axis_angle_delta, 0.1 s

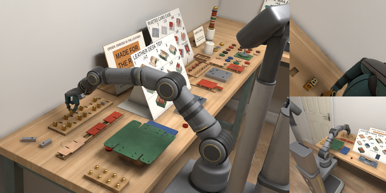R 681 12 43, 1 0 -100, 100 -5 1, 3, tips 13 27 104, 13 48 106, 5 37 57. Base. Camera -196 1185 887, 38 -80 -46, -87 -48 12

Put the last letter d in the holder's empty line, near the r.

position: -2.1 -1.0 3.0; gripper: 0.0; thumb: 0.2 1.1 -0.4; index: 0.2 -1.1 -0.4; middle: 0.0 0.0 -0.3
base: 0.0 0.0 0.0
